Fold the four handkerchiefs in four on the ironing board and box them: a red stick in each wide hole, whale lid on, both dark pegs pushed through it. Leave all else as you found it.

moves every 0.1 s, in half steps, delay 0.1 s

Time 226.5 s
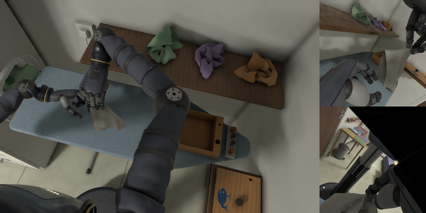C562 R462665337493595470479469407000t512538625i522547625m506550626r490543556l478542551e518623318 L441693344564543436429500429024t515473624i523434626m507434625r490460566l478461560e342680297

hold
hold
hold
hold
hold
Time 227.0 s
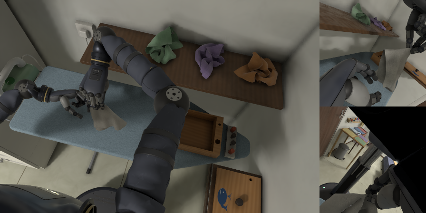C562 R462665337493595470479469407000t512538625i522547625m506550626r490543556l478542551e518623318 L441693344564543436429500429024t515473624i523434626m507434625r490460566l478461560e342680297

hold
L505500496
L510500492
L515500488
L518498485
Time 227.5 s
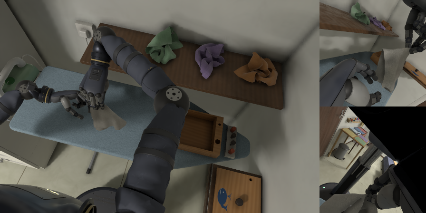C562 R462665337493595470479469407000t512538625i522547625m506550626r490543556l478542551e518623318 L443693343564543436429500429024t515473624i523434626m507434625r490460566l478461560e343680297

L519498482497498499500
L517500483
L516502481
L516500479
L514500480
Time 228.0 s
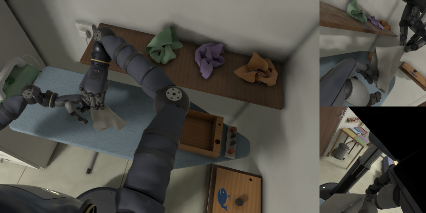C562 R462665337493595470479469407000t512538625i522547625m506550626r490543556l478542551e518623318 L448693338565542436430500429024t515473624i523434626m507434625r490460566l478461560e343682295

L513502482
L509502484
L506502487
hold
hold
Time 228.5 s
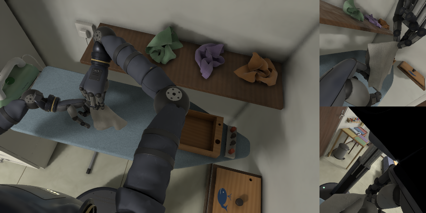C562 R462665337493595470479469407000t512538625i522547625m506550626r490543556l478542551e518623318 L450694334565542436430500429024t515473624i523434626m507434625r490460566l478461560e343683293

hold
hold
hold
hold
hold
hold
